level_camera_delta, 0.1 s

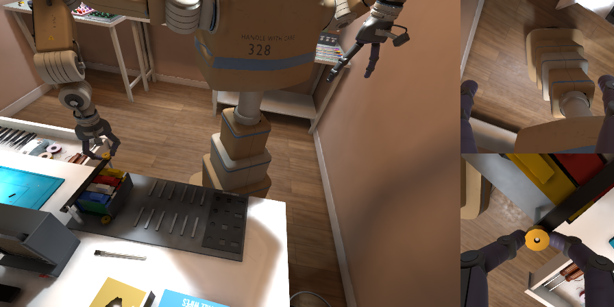R -367 569 492, 0 100 0, -84 1 -55, 20, tips 0 -19 146, 0 18 146. L 381 251 588, 0 100 0, -93 0 -38, 126, tips 0 75 146, 0 -74 147. Base. Camera 689, 8 72 69, 99 -11 0

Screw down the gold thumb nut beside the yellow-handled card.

R500499499499454499504t500497500i500503500 L500500500 B500500500
